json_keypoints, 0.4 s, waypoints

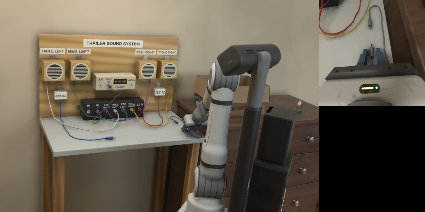R 299 -385 16, 53 -47 -70, -66 -75 0, 26. Base. Camera -257 1293 686, 37 -88 -31, -91 -41 9
{"arm": {"points": [235.4, -328.6, 99.8, 314.4, -368.3, 15.5, 283.9, -402.6, 15.6]}, "base": [0.0, 0.0, 0.000]}

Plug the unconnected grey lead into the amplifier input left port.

{"arm": {"points": [235.3, -328.8, 99.9, 305.7, -378.2, 15.6, 292.4, -393.2, 15.6]}}
